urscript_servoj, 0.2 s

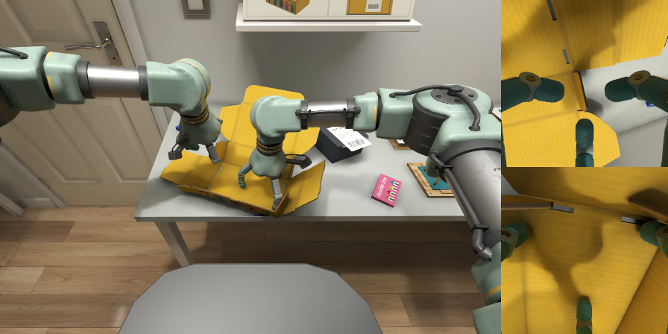R joints 90 18 -102 93 118 -94 -36, 498 -43 19, 0 0 -100, -77 64 0, 111, tips 0 -63 146, 55 32 147, -55 31 147. L joints 103 28 -107 102 104 -85 11, 567 116 103, 33 0 -94, 0 100 0, 41, tips 0 28 133, 24 -14 133, -25 -14 133. Torso joints 274. Base. Head 0 47. Camera 106 1 529, 68 0 -74, 0 -100 0
servoj([1.5777, 0.3070, -1.7792, 1.6288, 2.0527, -1.6335, -0.6315]) # right
rq_move(56) # right
set_thumb([0.000, -0.063, 0.146]) # right
set_index([0.055, 0.032, 0.147]) # right
set_middle([-0.055, 0.031, 0.147]) # right
servoj([1.8015, 0.4925, -1.8747, 1.7853, 1.8230, -1.4786, 0.1960]) # left
rq_move(182) # left
set_thumb([0.000, 0.028, 0.133]) # left
set_index([0.024, -0.014, 0.133]) # left
set_middle([-0.025, -0.014, 0.133]) # left
set_torso([0.274])
set_base([0.000, 0.000, 0.0000])
set_head([-0.0002, 0.8212])

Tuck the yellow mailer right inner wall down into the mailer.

servoj([1.5577, 0.3247, -1.7501, 1.5827, 2.0568, -1.6650, -0.8018]) # right
rq_move(96) # right
set_thumb([0.000, -0.054, 0.147]) # right
set_index([0.041, 0.024, 0.147]) # right
set_middle([-0.041, 0.023, 0.147]) # right
set_thumb([0.000, 0.029, 0.133]) # left
set_index([0.025, -0.014, 0.133]) # left
set_base([0.000, 0.000, -0.0002])
set_head([-0.0015, 0.8213])
